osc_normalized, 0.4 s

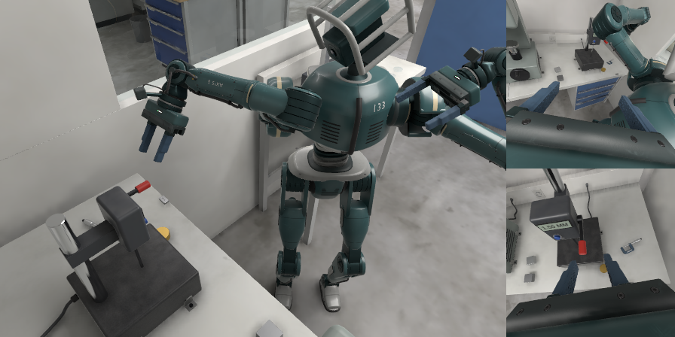R 281 -545 365, 47 -41 -78, -64 -77 2, 48. L 260 92 478, 23 -85 -47, -97 -26 -1, 110. Camera 965 -285 933, -74 0 -67, 0 100 0

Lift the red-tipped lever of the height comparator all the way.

[0.157, 0.016, -0.125, 0.077, 0.067, -0.112, 0.12, 0.000, 0.000, 0.000, 0.000, 0.000, 0.000, -1.00]
